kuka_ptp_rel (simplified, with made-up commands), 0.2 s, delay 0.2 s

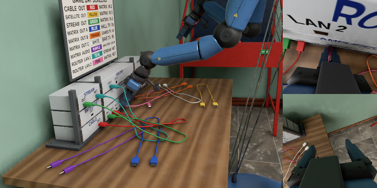R joints 33 0 120 13 -88 -20, 479 -419 255, 57 -10 -82, -17 -99 0, 94. L joints -3 15 64 -2 -48 4, 623 188 40, 52 -1 -85, 0 -100 1, 14. Torso joints 804. Base. Camera 169 1279 446, 31 -90 -30, -95 -31 -6

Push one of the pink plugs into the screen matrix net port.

L: PTP_REL {A1 -0.07, A2 -1.17, A3 1.68, A4 -0.03, A5 -0.51, A6 0.07}
L: GRIP(0.0)
SET_base({forward 0.3, left 0.0, turn_left -0.05})
